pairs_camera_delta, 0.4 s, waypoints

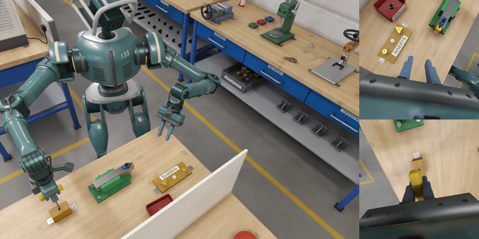R -449 273 949, -7 70 71, 63 58 -51, 17. L -70 71 1166, -34 89 29, -84 -43 32, 30. Base. Camera 1042, 7 -69 -72

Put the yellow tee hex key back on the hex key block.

R: position x=-3 y=+6 z=+5 grip=-17 | L: position x=+0 y=+0 z=+0 | base forward=+0 left=+0 turn_left=+0.0
